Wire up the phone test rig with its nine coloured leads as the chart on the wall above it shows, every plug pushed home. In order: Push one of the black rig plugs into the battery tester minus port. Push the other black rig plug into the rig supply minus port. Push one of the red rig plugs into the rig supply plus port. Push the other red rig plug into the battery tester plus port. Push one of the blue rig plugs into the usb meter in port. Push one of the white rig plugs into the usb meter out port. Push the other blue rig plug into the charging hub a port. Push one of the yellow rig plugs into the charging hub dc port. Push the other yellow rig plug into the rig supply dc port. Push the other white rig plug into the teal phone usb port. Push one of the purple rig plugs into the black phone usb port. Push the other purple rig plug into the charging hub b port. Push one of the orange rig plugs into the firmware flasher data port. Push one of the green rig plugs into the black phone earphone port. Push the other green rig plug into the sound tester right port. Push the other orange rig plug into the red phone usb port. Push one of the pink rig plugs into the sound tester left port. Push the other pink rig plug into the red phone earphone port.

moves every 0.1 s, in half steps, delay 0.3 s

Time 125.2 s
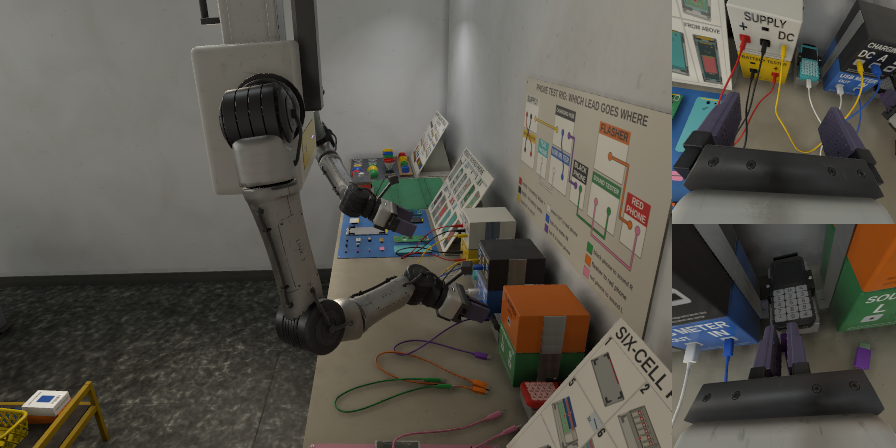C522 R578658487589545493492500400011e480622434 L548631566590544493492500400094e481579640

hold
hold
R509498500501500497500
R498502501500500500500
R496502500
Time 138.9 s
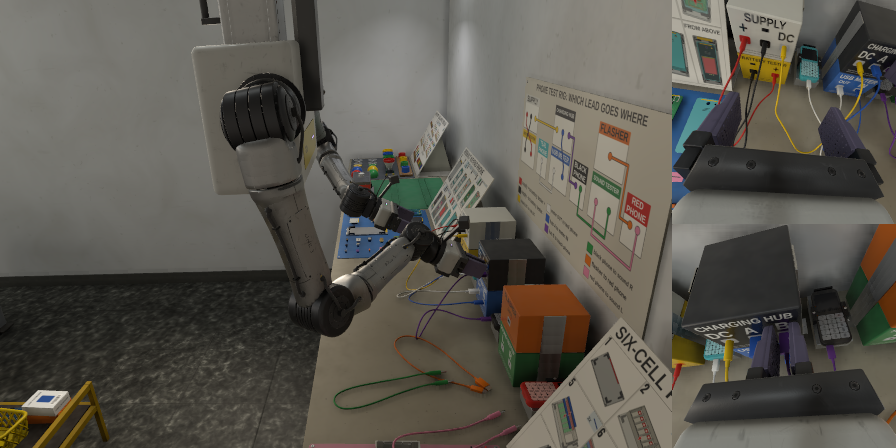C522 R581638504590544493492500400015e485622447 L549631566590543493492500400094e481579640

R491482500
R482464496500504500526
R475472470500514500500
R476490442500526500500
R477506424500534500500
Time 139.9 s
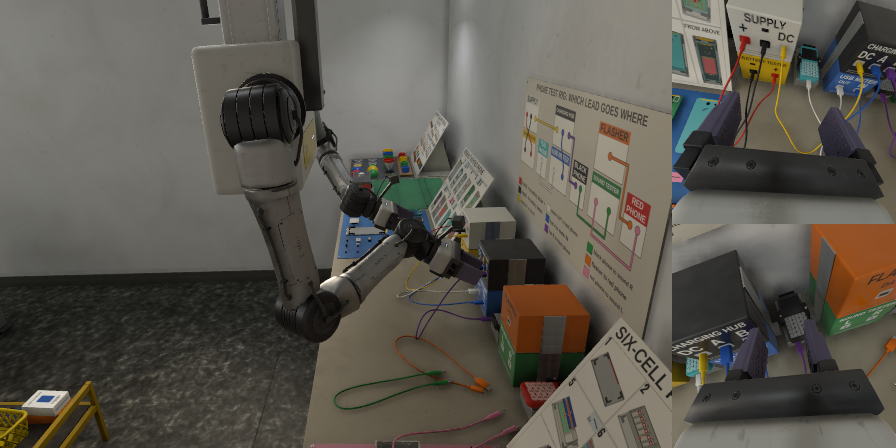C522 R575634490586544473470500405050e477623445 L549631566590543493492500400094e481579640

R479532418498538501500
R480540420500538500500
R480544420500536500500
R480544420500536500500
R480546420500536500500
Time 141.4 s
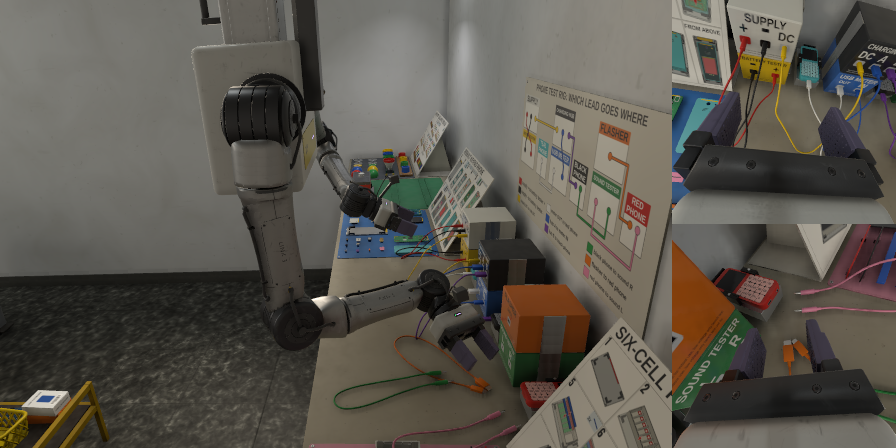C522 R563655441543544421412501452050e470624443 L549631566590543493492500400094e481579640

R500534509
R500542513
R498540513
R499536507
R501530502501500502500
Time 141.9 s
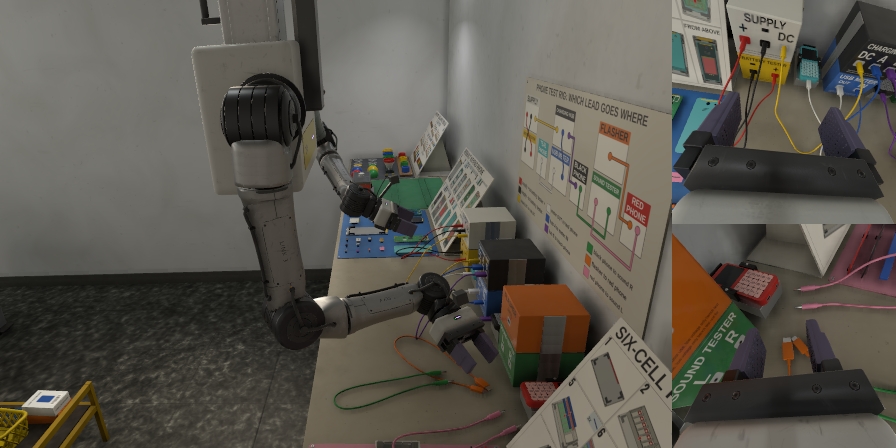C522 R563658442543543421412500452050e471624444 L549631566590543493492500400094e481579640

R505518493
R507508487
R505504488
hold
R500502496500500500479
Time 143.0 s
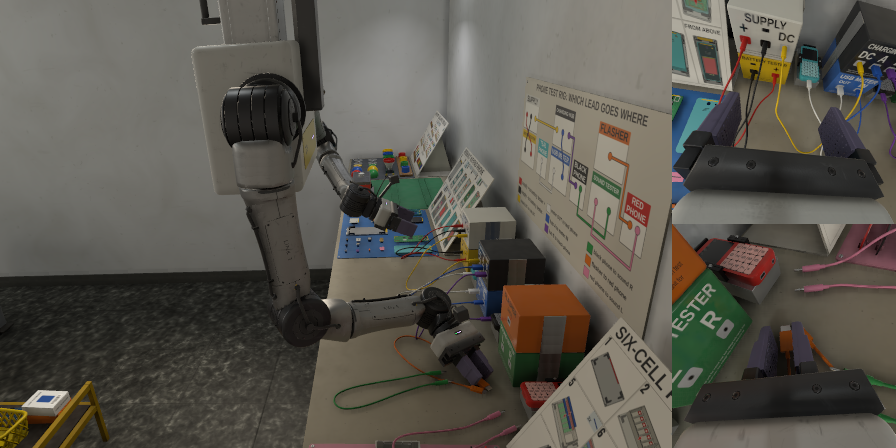C522 R564667442543544421412500452020e473623445 L549631566590543493492500400094e481579640

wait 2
R496480500500496500500
R492460502500492500500
R496456509500480500500
R505462513500468500500
R506466515500462500500
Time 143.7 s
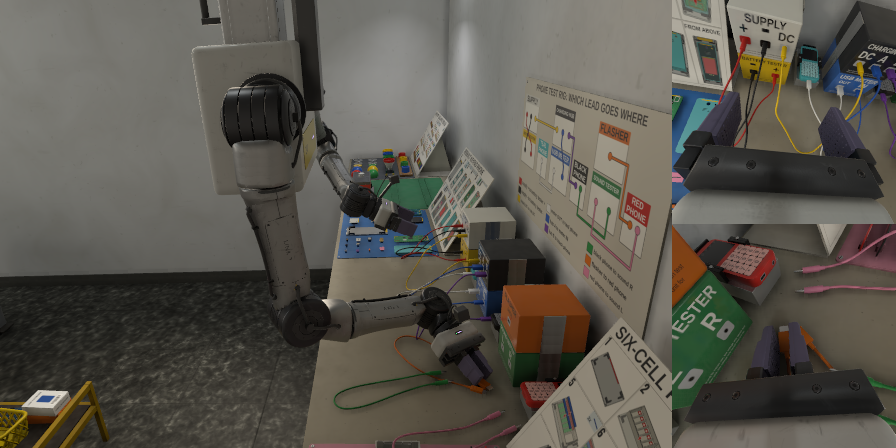C522 R564665442543544421413500452015e473623444 L549630566590543493492500400094e481579640

R506468515500462500500
R504468516499462498500
R505468518499462498500
R505468518500462500500
R504468516500462500500
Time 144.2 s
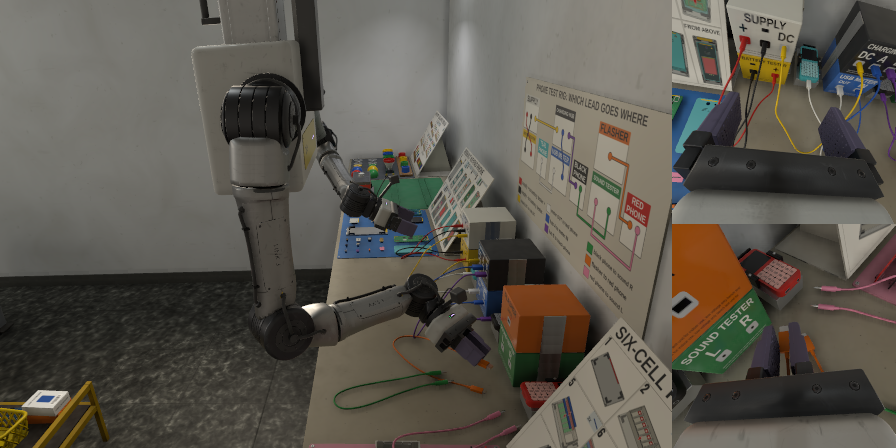C522 R564655445563544436429499430015e465623434 L549631566590543493492500400094e481579640

R504468516500460500500
R504468516500460500500
R503468519500462500500
R503468519500464500500
R507470517500464500500
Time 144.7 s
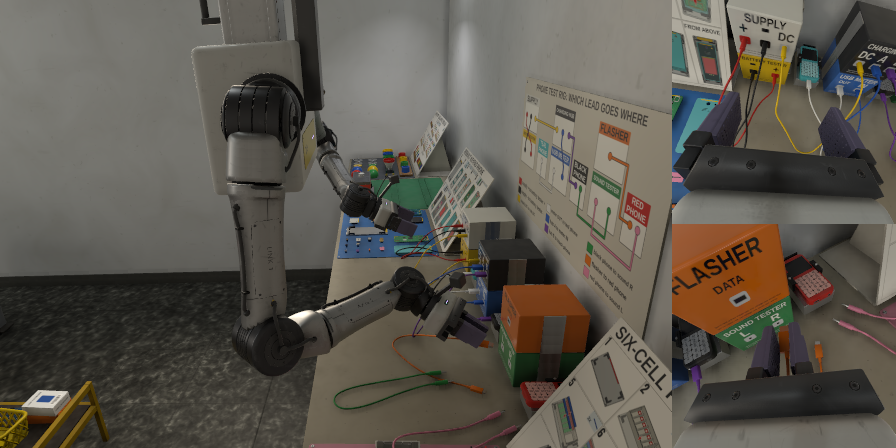C522 R565647450581544462458499409015e462620420 L549631566590543493492500400094e481579640

R514474513500468500500
R523484506500480500500
R528494501
R521498500
hold
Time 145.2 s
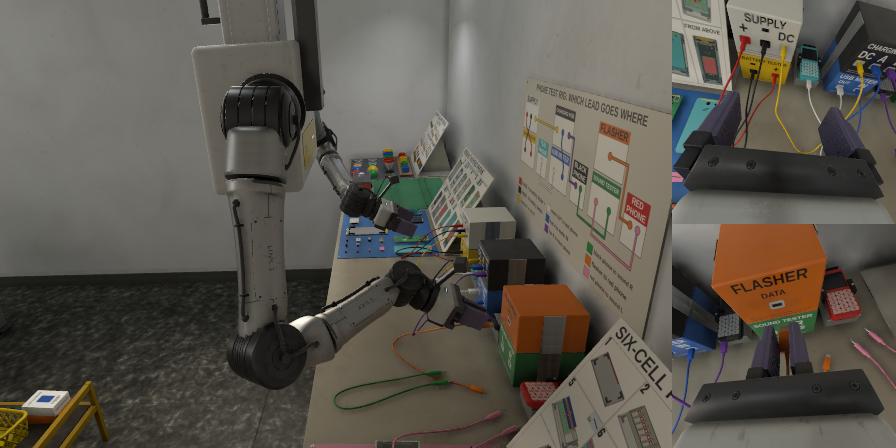C522 R567639454589544490489499401015e465615404 L549631566590543493492500400094e481579640

hold
hold
R509500500501500497500
R518500500
R518500500
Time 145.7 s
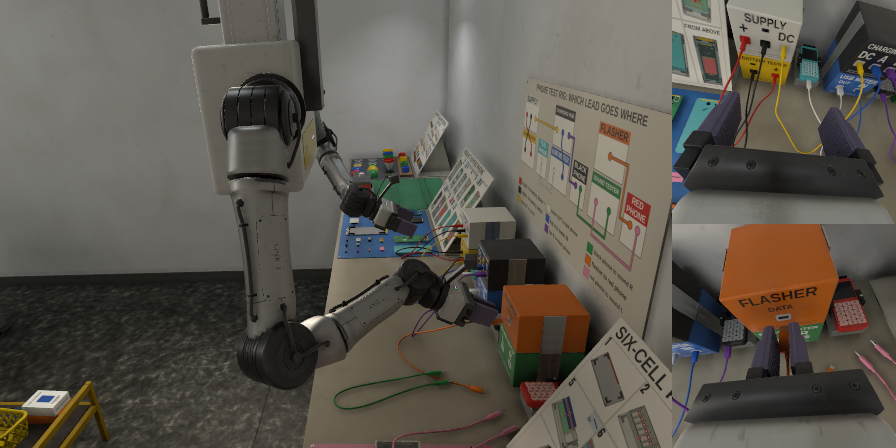C522 R571638454589544493492499400015e468615403 L549631566590543493492500400094e481579640

R512500498
R508500498
R511500499
R513498500
R517496498501500497500
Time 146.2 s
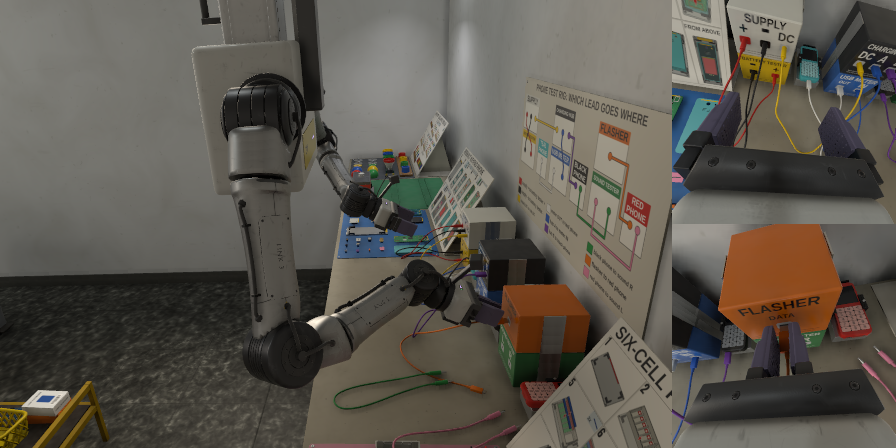C522 R574638454590543493492500400015e471615404 L549630566590543493492500400094e481579640

R521494498
R526492498500500496500
R526492498
R524494498
hold
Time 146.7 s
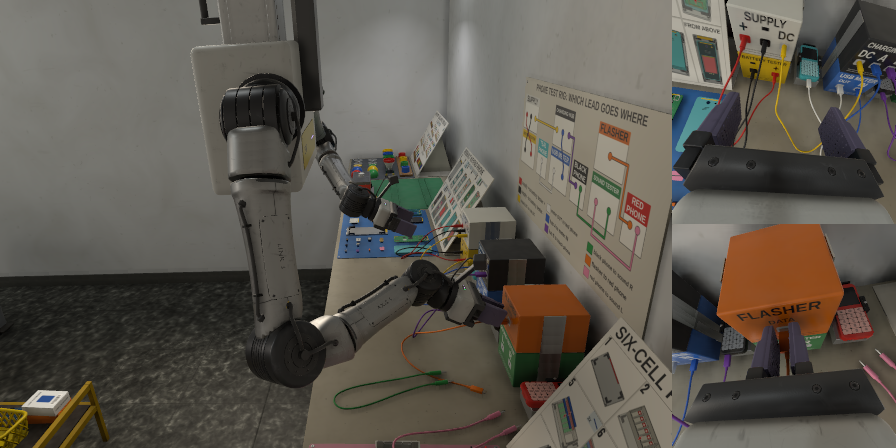C522 R575638454590544493492500400015e472615404 L548631566590544493492500400094e481579640

R517494498
R506496499501500497500
R497500499500500500500
R494502501
hold
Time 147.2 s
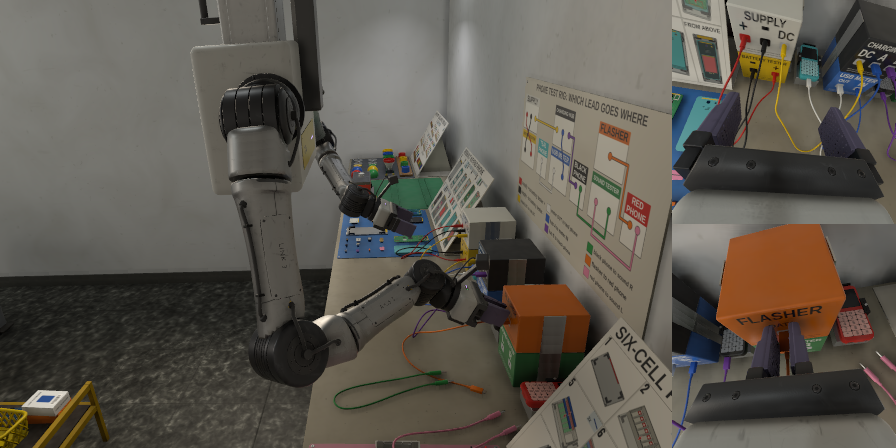C522 R576638454590544493492500400015e473615404 L548631566590544493492500400094e481579640

hold
R500500500
R504498500500500500510
R506498499500500500509
hold
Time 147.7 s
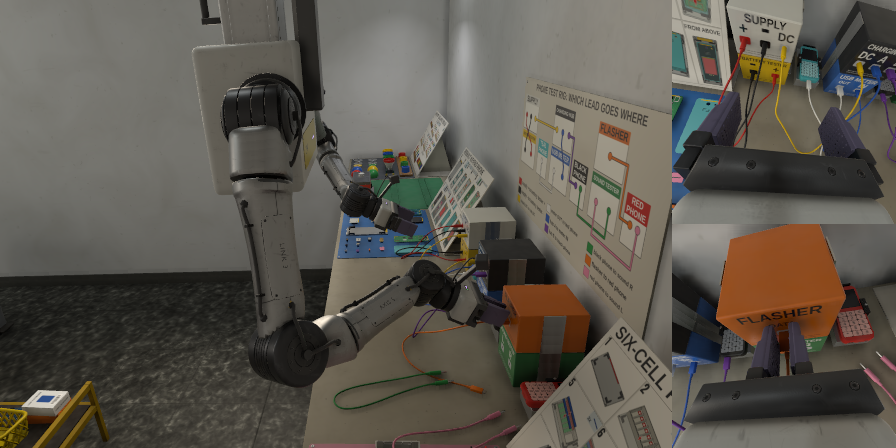C522 R576638454590543493492500400015e473615404 L549630566590543493492500400094e481579640

hold
hold
hold
hold
hold
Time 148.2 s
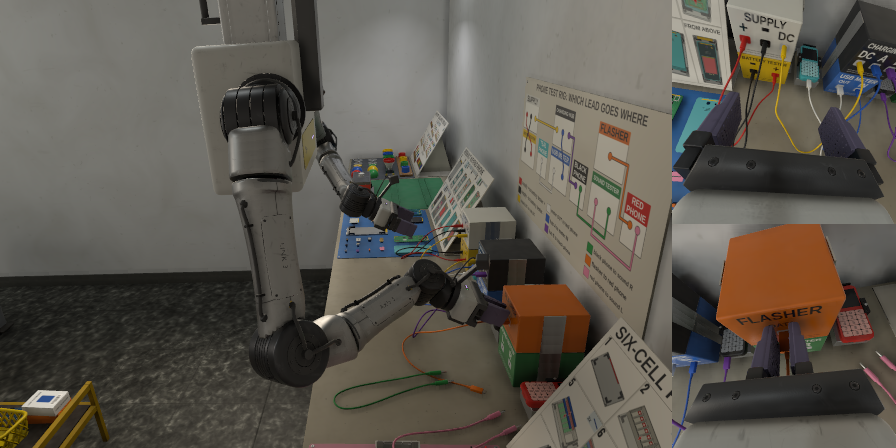C522 R576638454590544493492500400015e473615404 L549631566590543493492500400094e481579640

R498498501
R489482501
R478468501500498500526
R452472499502494499500
R426490494500488500500e441480461
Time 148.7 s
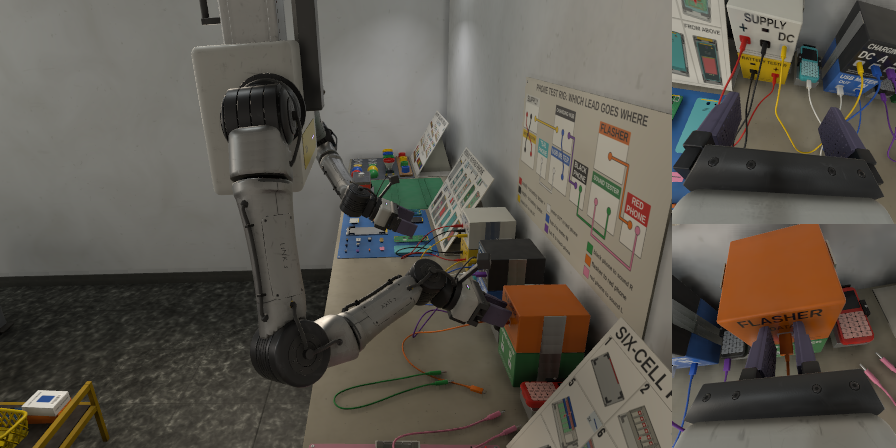C522 R577637454590544493492500400024e473615404 L549631566590543493492500400094e481579640

R411510491500482500500e427472453
R410528489500480500500
R420550490500482500500
R430566492500484500500
R434572492500486500500
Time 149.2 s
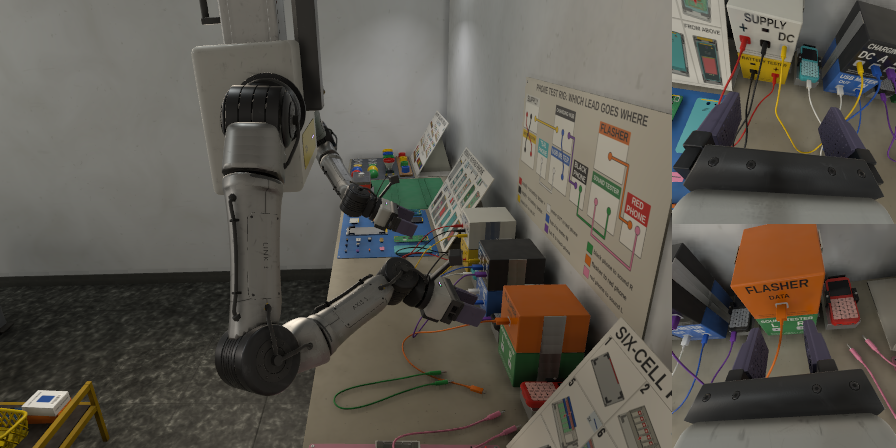C522 R560634453590544502502500400049e462610396 L549631566590543493492500400094e481579640

R437570493500486500500
R449556493500488500500
R466538495500492500500
R484520500
hold
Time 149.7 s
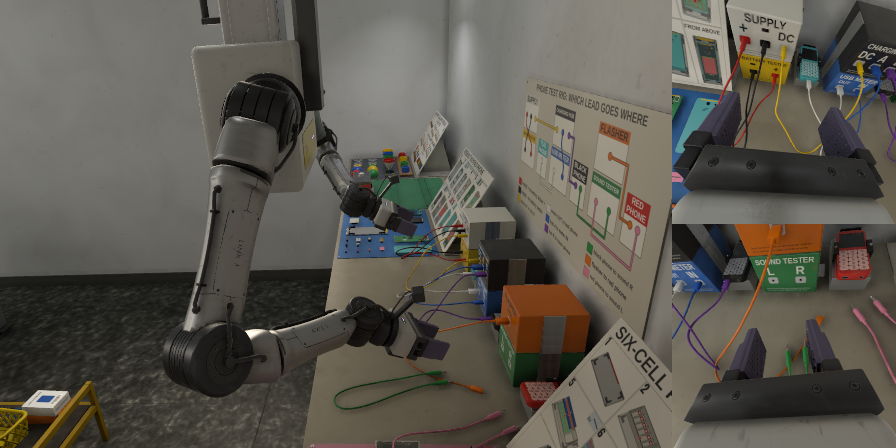C522 R542651450589544515516500401050e446604390 L549631566590543493492500400094e481579640

hold
hold
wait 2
R505512502500502500468
R512524505
R516530509501504502500
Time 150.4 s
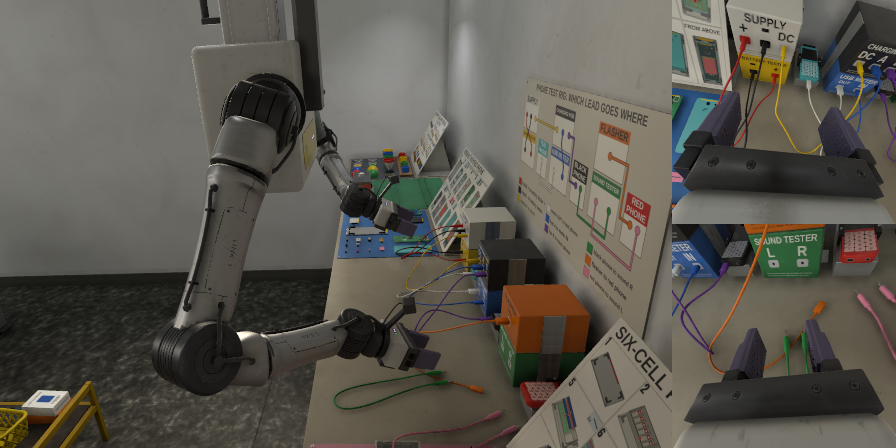C522 R539655450589543517519500402050e442604391 L549631566590543493492500400094e481579640

R515532510501504502500
R510530506
R504524503
R500520500
R500516500
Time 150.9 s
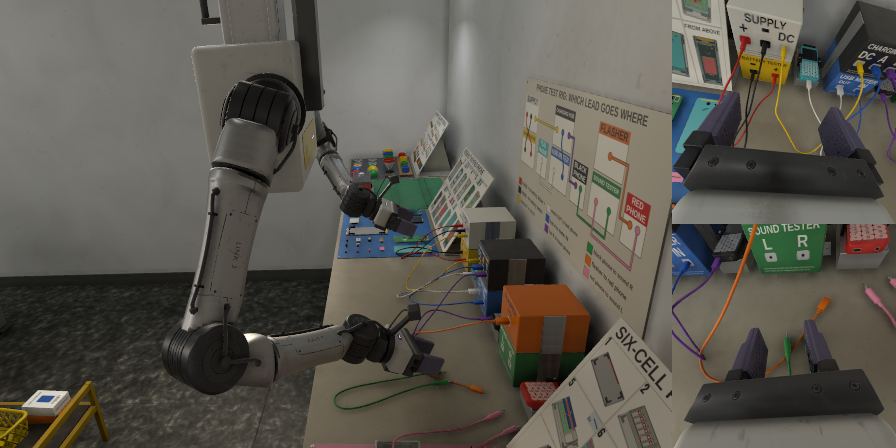C522 R542661451589544515516500401041e443608396 L549630566590543493492500400094e481579640

R500510500
hold
hold
R500500500500502500491
hold
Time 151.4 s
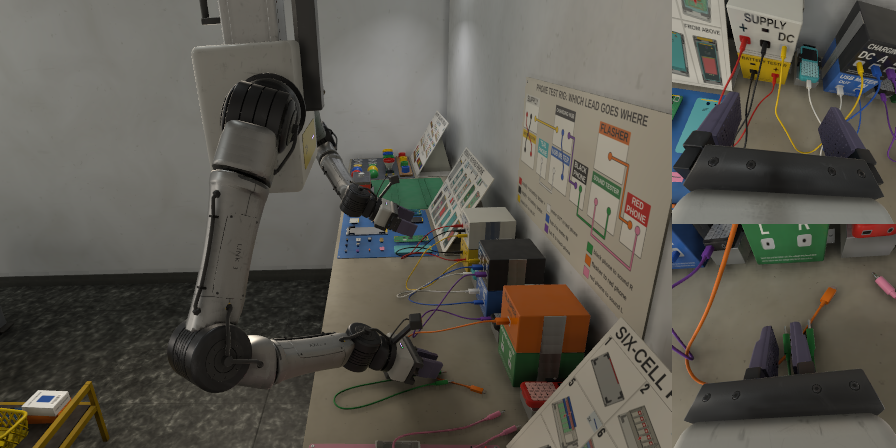C522 R542666452589544515516500401018e443609399 L549631566590543493492500400094e481579640

hold
hold
hold
hold
R500500500500500500497
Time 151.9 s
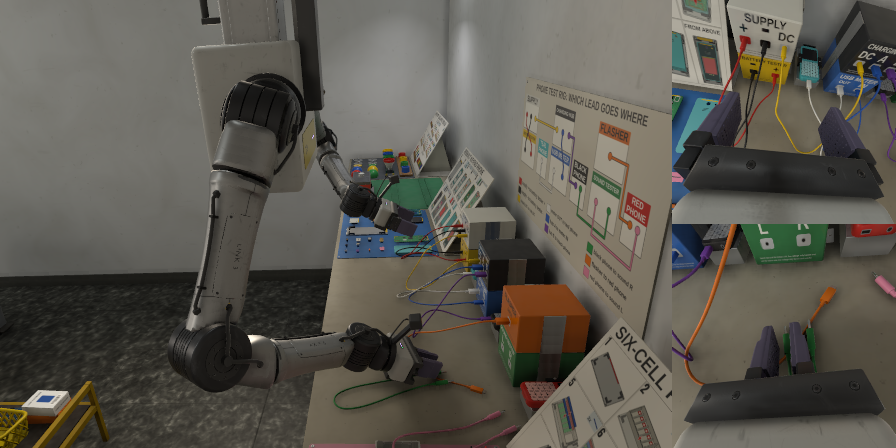C522 R542666452589544514515500401012e443610400 L549631566590543493492500400094e481579640

hold
hold
hold
R507488505
R517480511
R525490516
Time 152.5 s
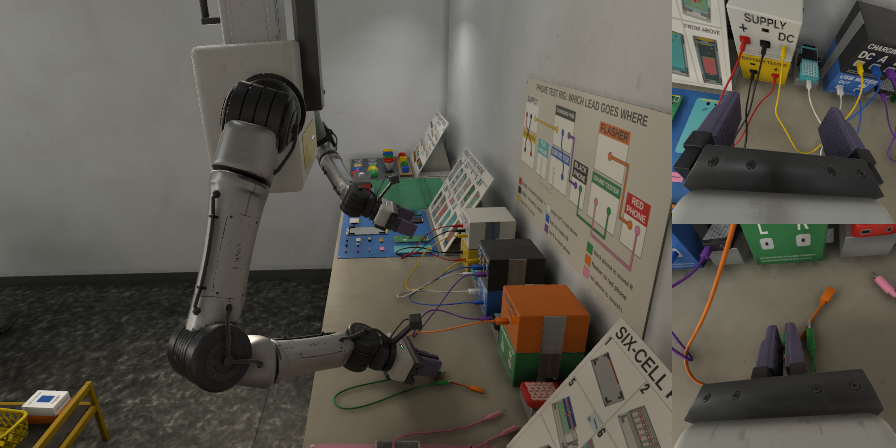C522 R542666452589544514515500401008e443610400 L549631566590543493492500400094e481579640

R526510518
R516522512
R505524504
hold
R499504498
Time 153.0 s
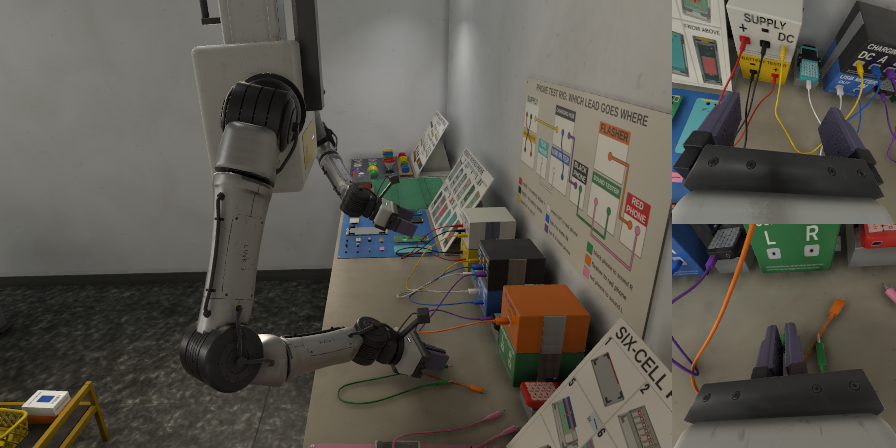C522 R547665455589544514515500401008e447611401 L549631566590543493492500400094e481579640

hold
hold
hold
hold
R496480500
R496452500
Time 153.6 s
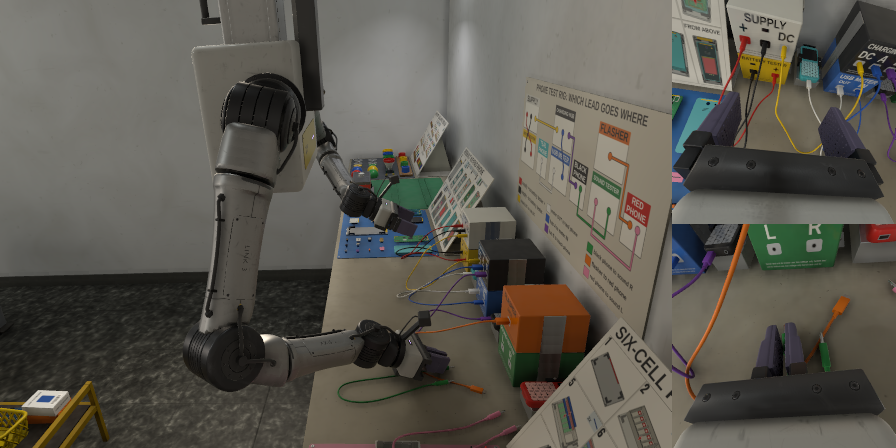C522 R547667456589544514515501401008e448612403 L549631566590543493492500400094e481579640

R508422502500504500500
R523404506500506500500
R530396509500508500500
R535400511500510500500
R551422516500514500500
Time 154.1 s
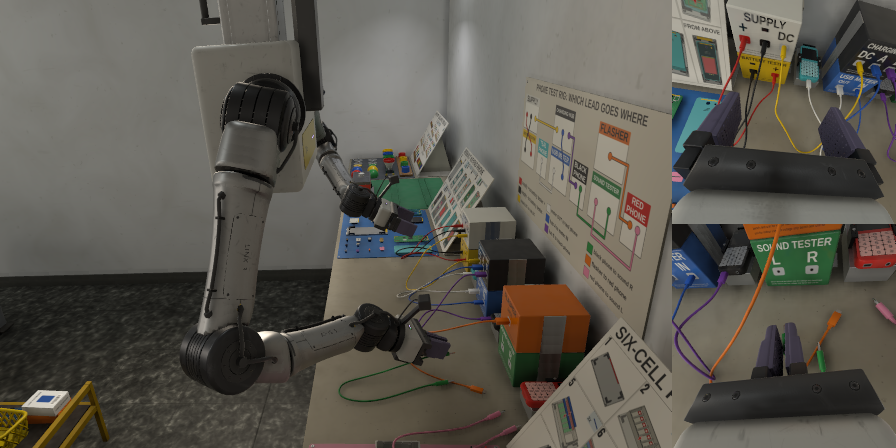C522 R548655456589544512513501401008e449610398 L549631566590543493492500400094e481579640

R572456521500520500500
R572512521499520498500
R555564518500516500500
R535596511500512500500e511528567
R524600510500508500500e505522561
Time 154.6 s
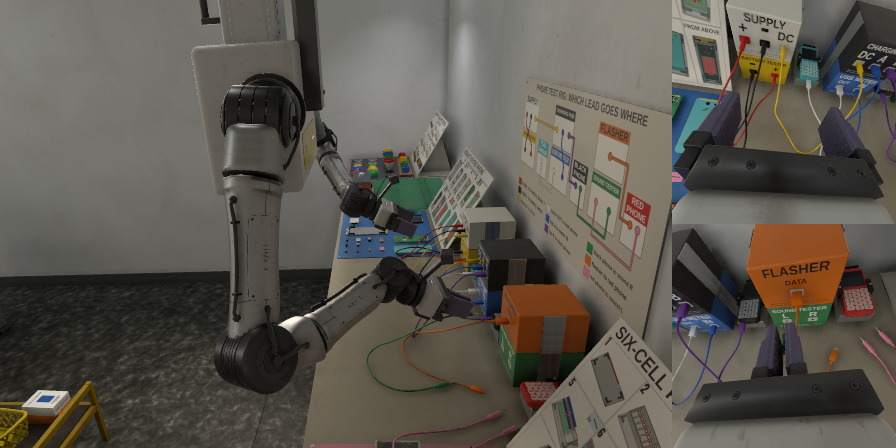C522 R562636460590544501500501400008e461613400 L549630566590543493492500400094e481579640

R515576524500504500500e506518554
R509546538
R507520546
R506506549
R504502550
